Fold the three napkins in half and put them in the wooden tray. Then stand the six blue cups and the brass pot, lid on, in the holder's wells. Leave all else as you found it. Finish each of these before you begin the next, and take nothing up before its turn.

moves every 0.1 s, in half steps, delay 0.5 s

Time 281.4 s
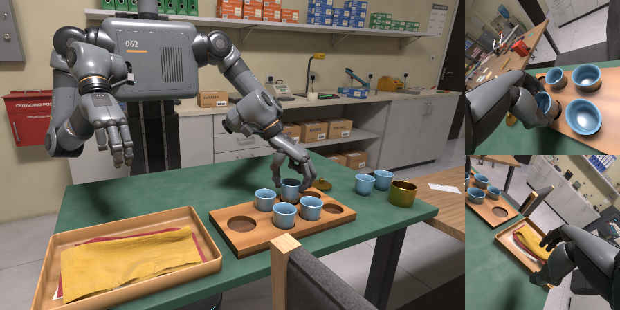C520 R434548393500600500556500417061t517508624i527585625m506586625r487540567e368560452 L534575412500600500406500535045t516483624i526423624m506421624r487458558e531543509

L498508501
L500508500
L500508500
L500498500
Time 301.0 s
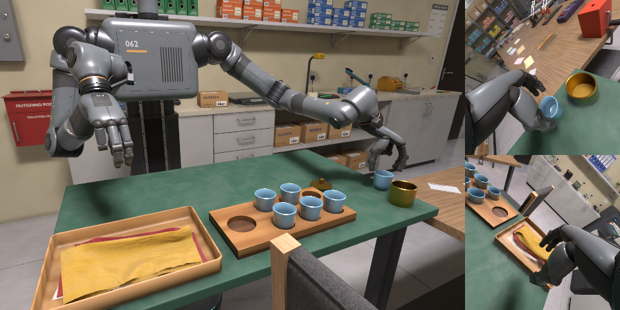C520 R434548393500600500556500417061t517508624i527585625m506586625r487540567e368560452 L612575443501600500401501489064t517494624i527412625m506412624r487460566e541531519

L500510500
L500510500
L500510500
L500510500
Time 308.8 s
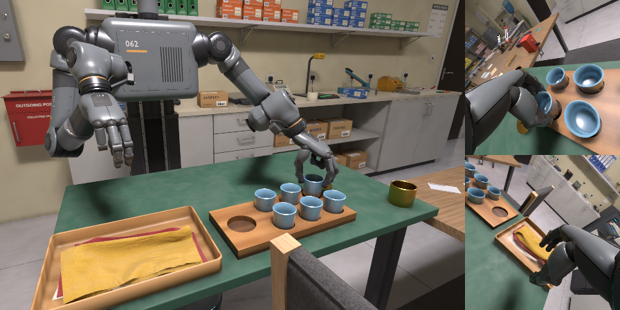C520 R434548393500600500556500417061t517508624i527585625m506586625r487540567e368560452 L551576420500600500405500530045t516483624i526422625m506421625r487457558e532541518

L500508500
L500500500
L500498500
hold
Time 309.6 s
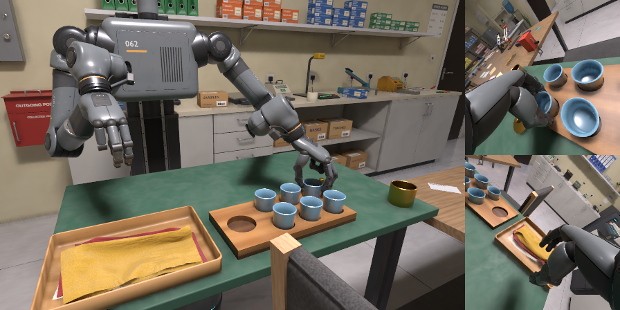C520 R434548393500600500556500417061t517508624i527585625m506586625r487540567e368560452 L551578420500600500405500530045t516483624i526422625m506421625r487457558e532542519

Lt500498500i500501500m500501500
Lt500501500i500499500m500499500
Lt500501500
Lt500502500i500498500m500498500
Li500498500m500498500
Lt500502500i500497500m500498500
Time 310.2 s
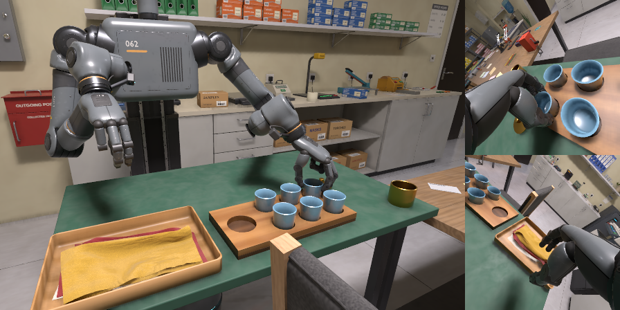C520 R434548393500600500556500417061t517508624i527585625m506586625r487540567e368560452 L552578420500600500405500530045t517484624i526422625m506421625r487457558e532542519

Lt500503500i500497500r500501503
Lr500501505
Lr500501505
Lt500502500i500498500m500498500r500501505
Lt500502500
Lr500501503
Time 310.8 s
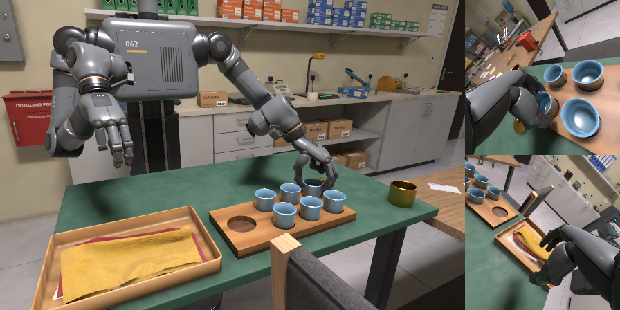C520 R434548393500600500556500417061t517508624i527585625m506586625r487540567e368560452 L552578420500600500405500530051t517486624i527419625m506418625r487457558e532542519

hold
hold
L500484500
L500466500t500503500i500497500m500497500
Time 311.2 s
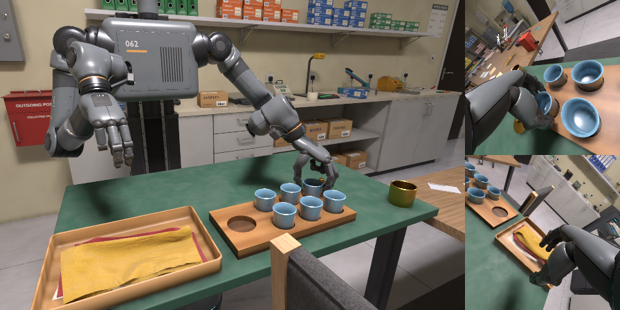C520 R434548393500600500556500417061t517508624i527585625m506586625r487540567e368560452 L552578420500600500405500530055t516489624i527417625m506417625r487459565e532542519

L509454501t500509500i501492500m500491500
L522454502500498500500i501491500m500491500
L544464501500496500500
L565478501500494500500
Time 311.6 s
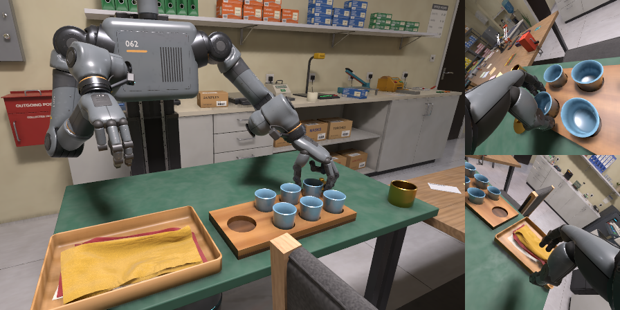C520 R434548393500600500556500417061t517508624i527585625m506586625r487540567e368560452 L552577420500600500405500531057t516490624i527416625m506416625r487460567e532542518

L576490501500494500500
L576496501500494500500e516480498
L576498501500494500500e518480497
L578500500499494498500
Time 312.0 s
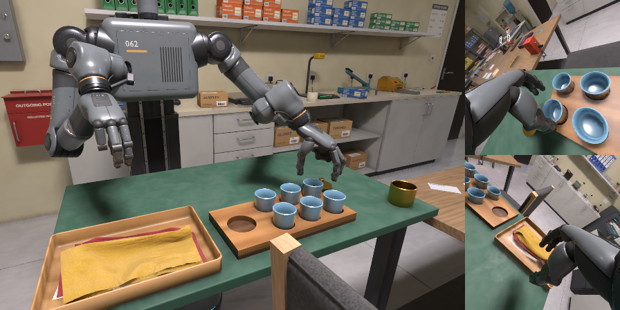C520 R434548393500600500556500417061t517508624i527585625m506586625r487540567e368560452 L557568420500600500404500529074t516498624i528408625m506408625r487460567e534539517

L581500502499494498500
L581500502498494501500
L581500502498494501500
L579500502499496498500
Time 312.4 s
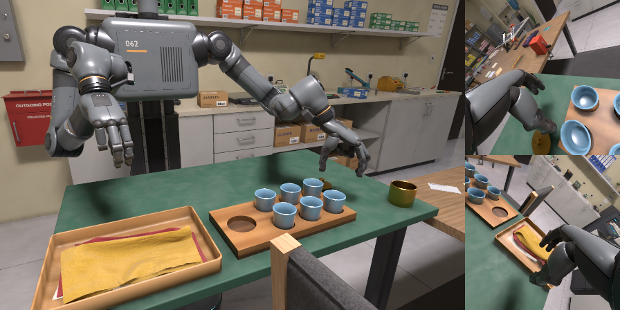C520 R434548393500600500556500417061t517508624i527585625m506586625r487540567e368560452 L574567421500600500403499525075t516499624i528407625m506407625r487460567e538535516

L576502501499496498500
L572502501
L565508501
L557516503
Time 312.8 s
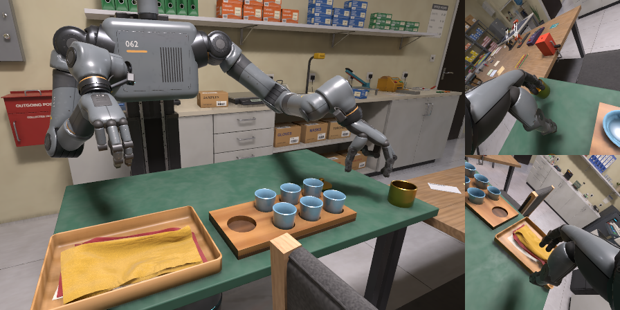C520 R434548393500600500556500417061t517508624i527585625m506586625r487540567e368560452 L592567421499600500402499520075t516499624i528407625m506407625r487460567e541532513

L542520502
L528522499
L513516499
L504504500
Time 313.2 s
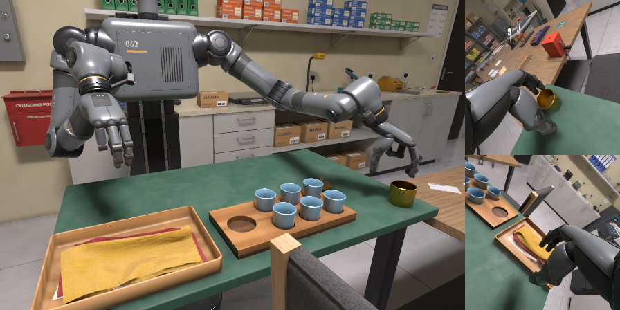C520 R434548393500600500556500417061t517508624i527585625m506586625r487540567e368560452 L607568421499600499402499519075t516499624i528407625m506407625r487460567e543529507

hold
hold
hold
L499502498
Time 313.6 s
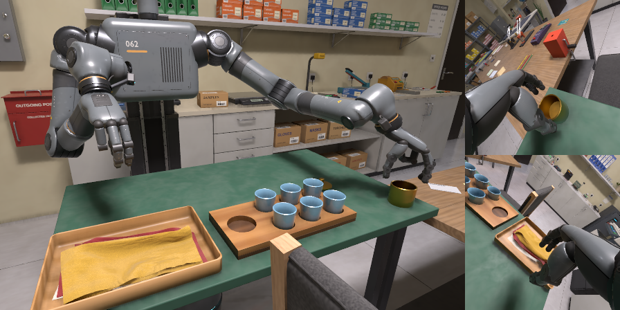C520 R434548393500600500556500417061t517508624i527585625m506586625r487540567e368560452 L614572421499600499402500519075t516499624i528407625m506407625r487460567e543528504

L499504498
L497508499502500499500e502496499
L497510499
L500510500
L500510500
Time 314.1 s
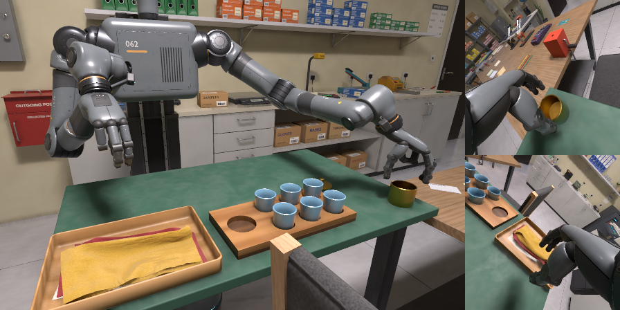C520 R434548393500600500556500417061t517508624i527585625m506586625r487540567e368560452 L615572421500600499402500519075t516499624i528407625m506407625r487460567e543528504

L500510500
L500512500
L500512500
L500512500
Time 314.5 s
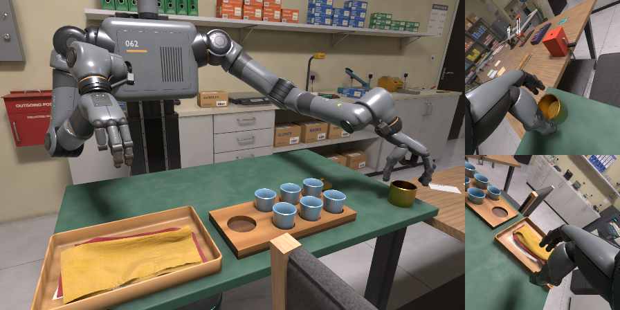C520 R434548393500600500556500417061t517508624i527585625m506586625r487540567e368560452 L614574421500600500402500519075t516499624i528407625m506407625r487460567e543528504

L500510500
L500510500
L500510500
L500510500
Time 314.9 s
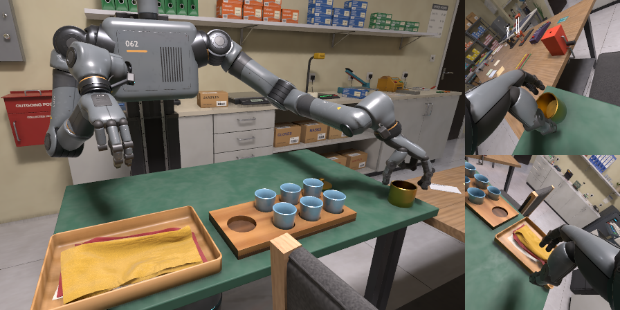C520 R434548393500600500556500417061t517508624i527585625m506586625r487540567e368560452 L614577421500600500402500519075t516499624i528407625m506407625r487460567e542529503

L498508501
L498506501
hold
hold
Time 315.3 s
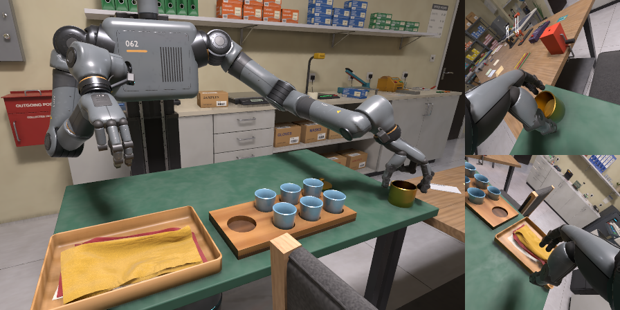C520 R434548393500600500556500417061t517508624i527585625m506586625r487540567e368560452 L614579421500600500402500518075t516499624i528407625m506407625r487460567e542529503

hold
Lt501498500i500503500m500502500
Lt501497500i500501500r500500499
Lt500499500r500499500
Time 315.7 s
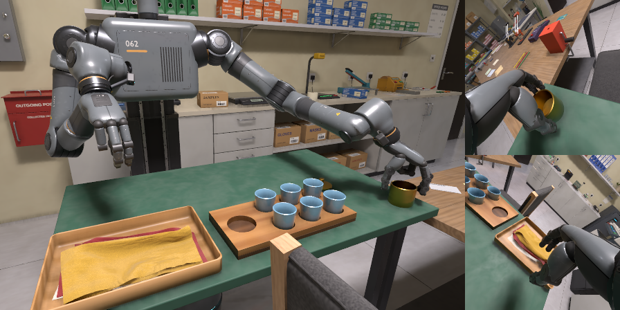C520 R434548393500600500556500417061t517508624i527585625m506586625r487540567e368560452 L614581421500600500402500518073t517498624i528408625m506408625r487460567e541530503

Lt500499500r500499500
Lt500496500i500502500m500503500r500500498
Lt500497500i500503500r500501500
hold
Li500499500r500500501
Lt500495500i500501500m500503500r500499499
Lt500498500i500503500r500500501
Lr500500501
Li500503500
Lt500496500i500499500m500502500r500500499
Lt500499500i500500499r500500499
Lt500499500m500501500
Lt500496500i500502500m500503500r500500498
Lr500500497
Lt500495500i500503501m500504500
Lr500500497
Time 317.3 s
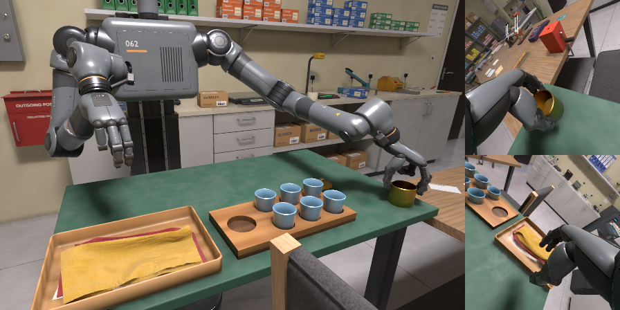C520 R434548393500600500556500417061t517508624i527585625m506586625r487540567e368560452 L614581421500600500402500518060t517491624i527413625m506414625r487460566e541530503

Lt500495500i500502500r500500497
hold
Lm500503499r500499498
hold
hold
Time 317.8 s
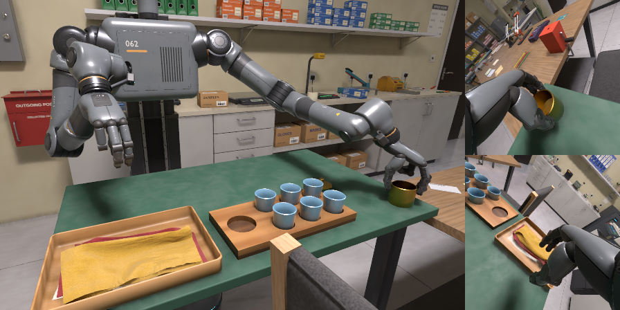C520 R434548393500600500556500417061t517508624i527585625m506586625r487540567e368560452 L614581421500600500402500518058t517490624i527415625m506415625r487460563e541530503

hold
hold
hold
hold
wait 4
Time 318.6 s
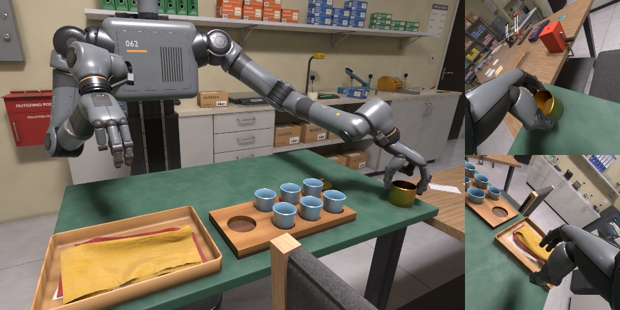C520 R434548393500600500556500417061t517508624i527585625m506586625r487540567e368560452 L614581421500600500402500518057t517489624i527415625m506415625r487458559e541530503

Lt500492500i500503500m500505500r500499499
Lt500491499m500506499r500499498
Lt500490499i500504500r500499498
Lm500507499r500499498
L500498500
L500494500
L500492500
L500490500
L500486500
L500486500
L500490500
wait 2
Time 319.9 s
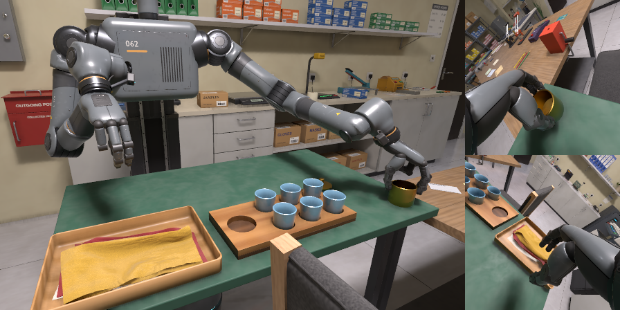C520 R434548393500600500556500417061t517508624i527585625m506586625r487540567e368560452 L614580421500600500402500518057t517489624i527416625m506416625r486457557e542530503

hold
L498482501t501489499i500504499r500500499
L498464501m500507499
L496450500500502500500i500505500
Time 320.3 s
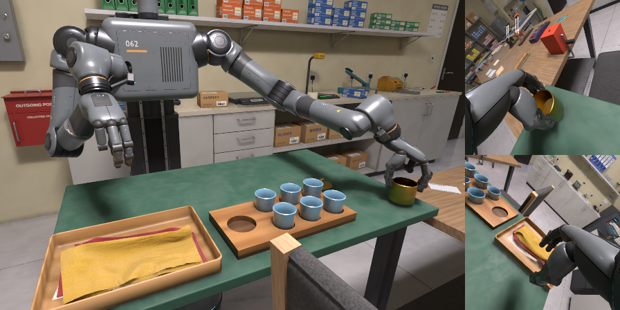C520 R434548393500600500556500417061t517508624i527585625m506586625r487540567e368560452 L614578421500600500402500519057t517489624i527416625m506416625r486457557e542529503

L488448498500504500500
L475452493500506500500
L461458488500506500500
L443464482500508500500e503498512
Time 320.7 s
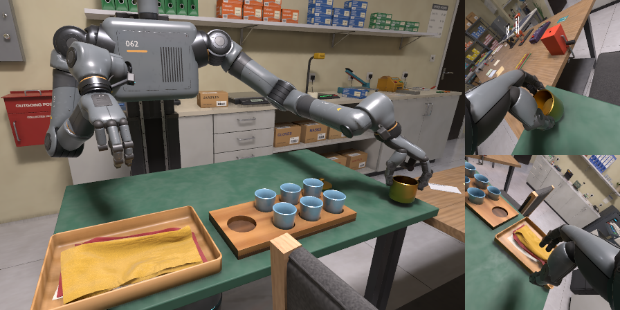C520 R434548393500600500556500417061t517508624i527585625m506586625r487540567e368560452 L614574421500600500402500519057t517489624i527416624m506416625r486457556e543528504

L431470479501510502500e500502511
L428480478501510502500e496508506
L428490478500508500500e493510503
L431496479500508500500
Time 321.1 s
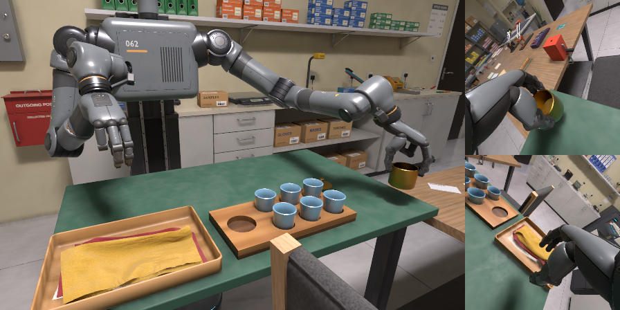C520 R434548393500600500556500417061t517508624i527585625m506586625r487540567e368560452 L609564419500600500403500522057t517489624i527416625m506416625r486457556e544527506

L433498478501508502500
L435498479501510502500
L433498478500510500500
L433498478500508500500
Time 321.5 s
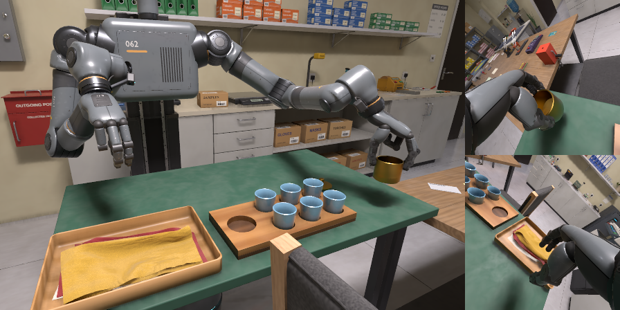C520 R434548393500600500556500417061t517508624i527585625m506586625r487540567e368560452 L594560415500600500404500529057t517489624i527416625m506416625r486457556e543528508

L433498478500508500500
L432498476501508502500
L432498476501508502500e493508483
L432498476500510500500e493506483
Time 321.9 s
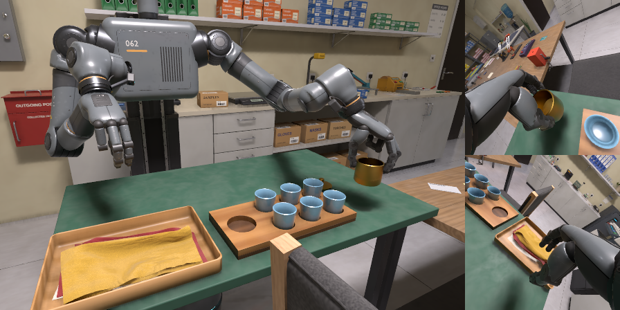C520 R434548393500600500556500417061t517508624i527585625m506586625r487540567e368559453 L579560410500600500407500536057t517489624i527416625m506416625r486457556e541531507

L433498478500510500500e491508482
L430498477500508500500e487510479
L433498478500508500500e486510476
L432498476501508502500e486510476
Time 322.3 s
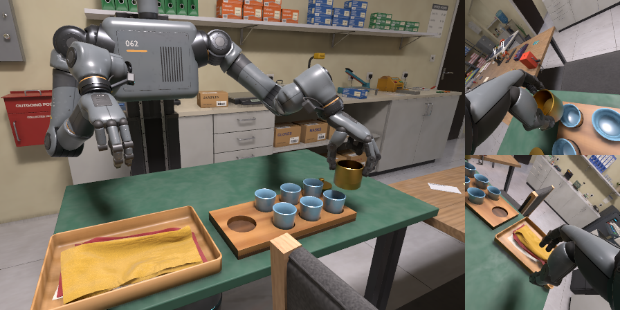C520 R434548393500600500556500417061t517508624i527585625m506586625r487540567e368560452 L564560405500600500409500541057t517489624i527416625m506416625r486457556e538534504

L432500476501508502500e485510474
L433498478500510500500e485508474
L433496478500510500500e485508474
L431498479498508501500e482508473
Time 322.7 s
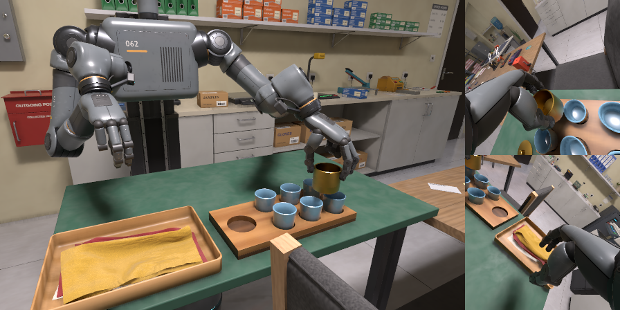C520 R434548393500600500556500417061t517508624i527585625m506586625r487540567e368559452 L549559400500600500412500547057t517489624i527416625m506416625r486457556e536536499

L433500480500508500500e482506471
L435500479501508502500e482504471
L435500479501508502500
L436500481500508500500
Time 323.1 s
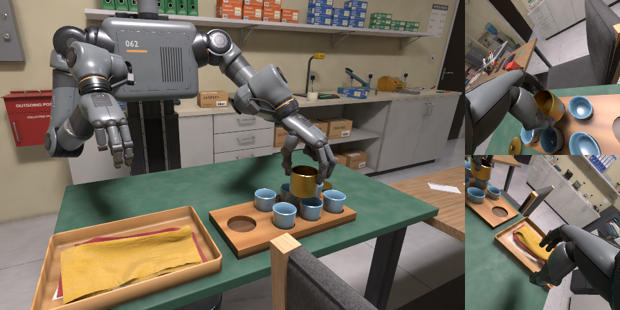C520 R434548393500600500556500417061t517508624i527585625m506586625r487540567e368560452 L534559394500600500416500554057t517489624i527416625m506416625r486457556e532538493

L434502482500510500500
L432512481498510501500
L434526482498508501500
L456536488500506500500
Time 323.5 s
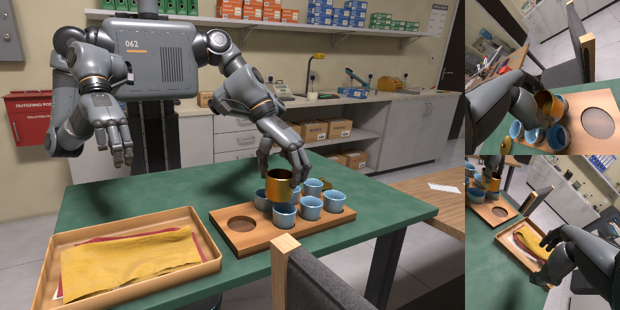C520 R434548393500600500556500417061t517508624i527585625m506586625r487540567e368560452 L519560390500600501419499559057t517489624i527416625m506416625r486457556e528539486

L479542496
L494542500e499506509
L498534501
L501520502
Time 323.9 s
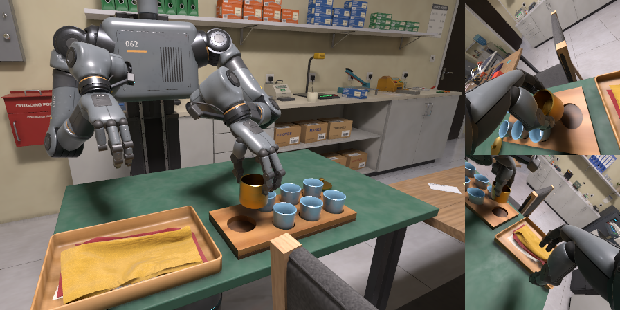C520 R434548393500600500556500417061t517508624i527585625m506586625r487540567e368560452 L505563386500600500423500564057t517489624i527416625m506416625r486457556e522541481

hold
L500498500
hold
hold
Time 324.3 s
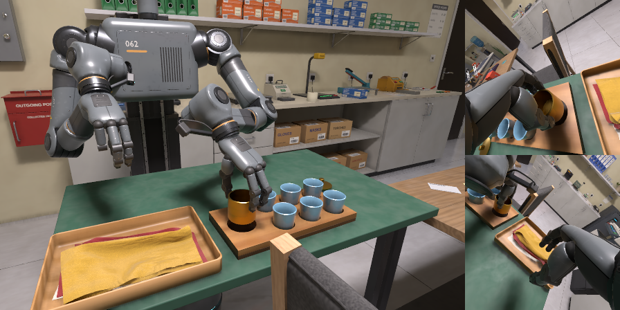C520 R434548393500600500556500417061t517508624i527585625m506586625r487540567e368560452 L502572385500600500424500565057t517489624i527416625m506416625r486457556e521543482

hold
hold
L498500501
L499504503
L499506503500502500500
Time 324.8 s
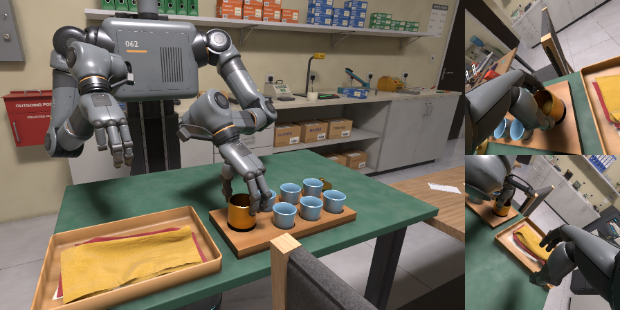C520 R434548393500600500556500417061t517508624i527585625m506586625r487540567e368560452 L502573385500600500424500565057t517489624i527416625m506416625r486457556e521543482

L499506503
L498506501t502488499i500504500
L500508500
L500508500
L501508502
L500508500
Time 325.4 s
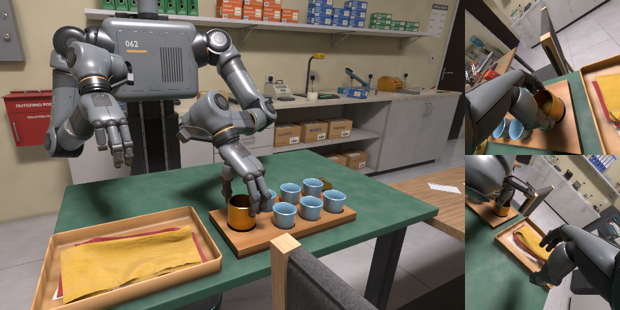C520 R434548393500600500556500417061t517508624i527585625m506586625r487540567e368560452 L501574385500600500424500565057t517489624i527416625m506416625r486457556e521543483

L500508500
L498508501
L498508501
L500508500
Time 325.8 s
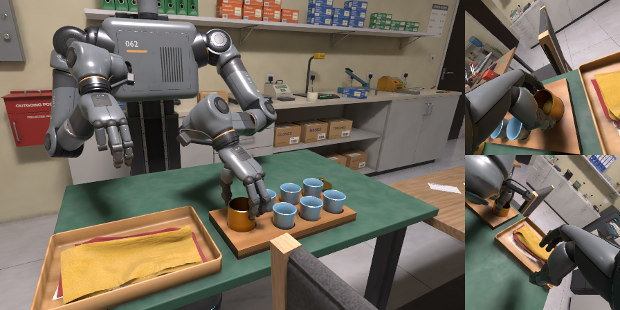C520 R434548393500600500556500417061t517508624i527585625m506586625r487540567e368560452 L501576385500600500424500566056t518489624i527416625m506416625r486457556e521544484

L501498502t500489499
hold
hold
hold
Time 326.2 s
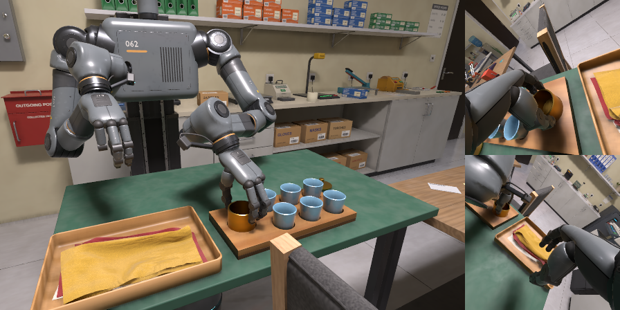C520 R434548393500600500556500417061t517508624i527585625m506586625r487540567e368560452 L501578385500600500424500566056t518489624i527416625m506416624r486457556e520544484

L500498500
hold
L500500500t500494500i500502500m500504500
L500500500t500499500i500501500m500501500
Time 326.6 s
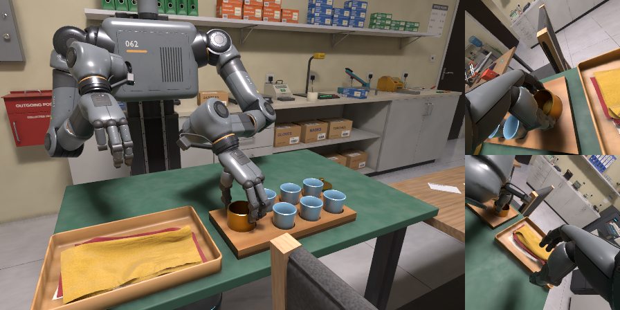C520 R434548393500600500556500417061t517508624i527585625m506586625r487540567e368560452 L501578385500600500424500566057t518489623i527416625m506416624r486457556e520544484

Lt500501500i500499500m500499500
Lt500501500i500498500m500498500
Lt500501500i500498500m500498500
hold
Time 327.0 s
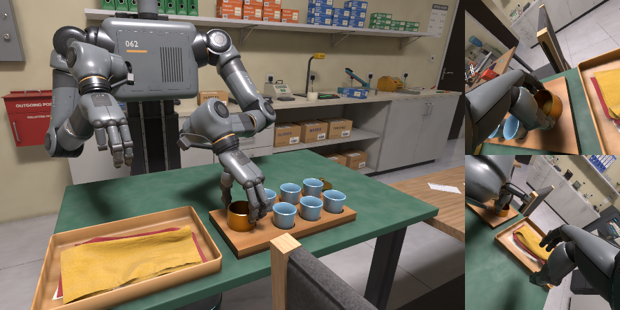C520 R434548393500600500556500417061t517508624i527585625m506586625r487540567e368560452 L501578385500600500424500565057t518489623i527416625m506416624r486457556e520544484

Lt500503500i500497500m500497500
Li500498500m500498500
Lt500503500r500501502
Lr500502506
Lt500503500i500498500m500498500r500502507
Lr500502506
Li500498500m500498500r500501505
hold
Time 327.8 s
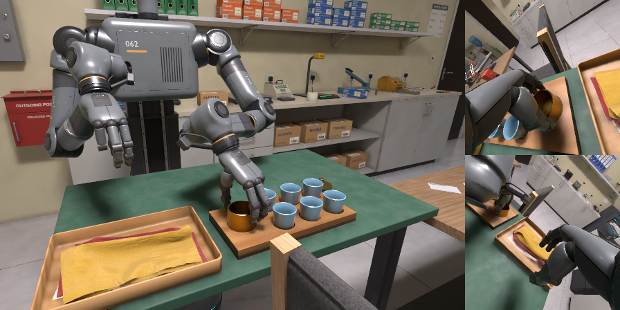C520 R434548393500600500556500417061t517508624i527585625m506586625r487540567e368560452 L501578385500600500424500565065t517494624i527412625m506412625r486457556e520544484

hold
Lr500500501
hold
hold
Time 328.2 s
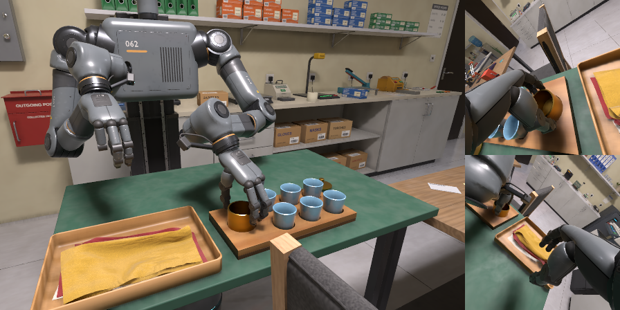C520 R434548393500600500556500417061t517508624i527585625m506586625r487540567e368560452 L501578385500600500424500565069t517496624i527410625m506410625r487460564e520544484

L500484500
L501466502
L504458505500498500500
L513458512
L533466528500494500500
L550478544500492500500t500497500i500501500m500503500
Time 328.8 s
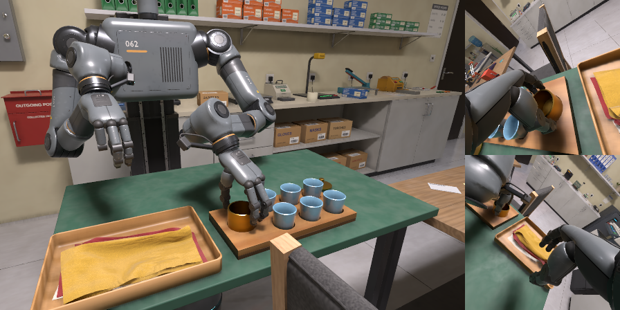C520 R434548393500600500556500417061t517508624i527585625m506586625r487540567e368560452 L501577385500600500424500565070t517497624i528410625m506410625r487460566e520544484

L556490553500492500500t500491500i499507500m500508500e532498552
L554496552500492500500t500488500i499511500m500512500
L553500550500494500500t500488500i499511500m500512500
L553500550499494498500t500490500i499511500m500511500
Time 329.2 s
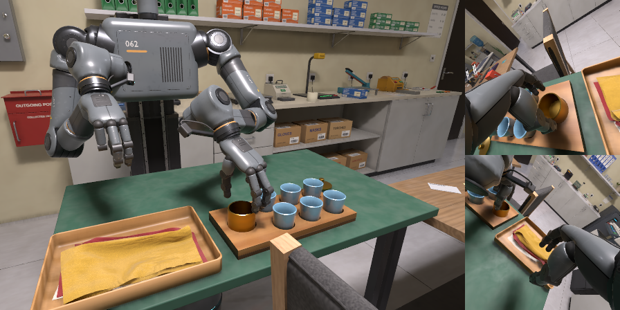C520 R434548393500600500556500417061t517508624i527585625m506586625r487540567e368560452 L504568387500600500424500565070t517497624i528410625m506410625r487460566e522543485

L553500550501494497500t500492500i500505500m500505500
L555500551502494499500t500498500i499505500m500504500
L555500551500494500500t500498500e520486559
L554500552500494500500i500504499m500503499
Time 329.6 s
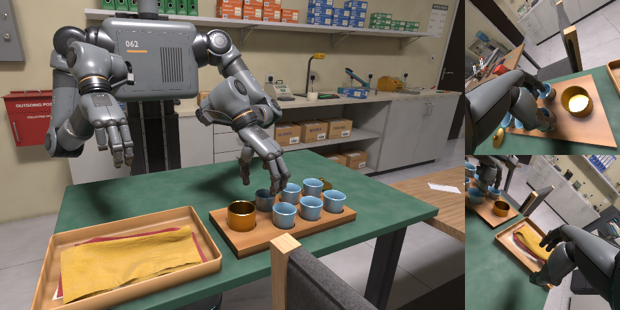C520 R434548393500600500556500417061t517508624i527585625m506586625r487540567e368560452 L516566398500600500420500559053t517488624i527418625m506419625r487460566e529543497

L554500552502494499500i500501500m500501500
L554500552502492499500
L554502552500492500500
L554502552500494500500
